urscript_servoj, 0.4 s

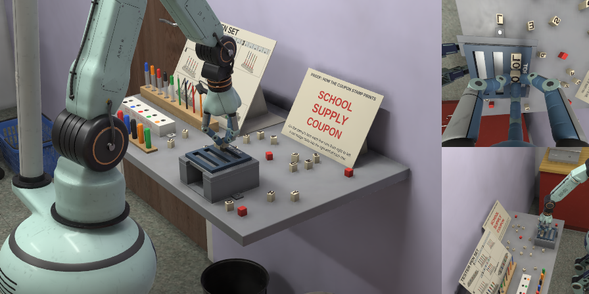R joints -13 11 126 0 30 40, 384 99 120, 11 6 -99, 89 -46 8, 8, tips 0 -17 146, 14 8 146, -3 2 141. Torso joints 291. Base. Camera -531 -1244 868, 50 75 -43, 82 -57 -4
servoj([-0.2304, 0.1850, 2.1988, 0.0065, 0.5153, 0.6927])
rq_move(240)
set_thumb([0.000, -0.017, 0.146])
set_index([0.014, 0.008, 0.146])
set_middle([-0.003, 0.002, 0.141])
set_torso([0.291])
set_base([0.000, 0.000, 0.0000])

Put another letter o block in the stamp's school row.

servoj([-0.2018, 0.1981, 2.2272, 0.1204, 0.4517, 0.5619])
rq_move(255)
set_thumb([0.000, -0.004, 0.140])
set_index([0.003, -0.007, 0.137])
set_middle([0.000, 0.001, 0.139])
set_base([0.000, 0.000, 0.0001])
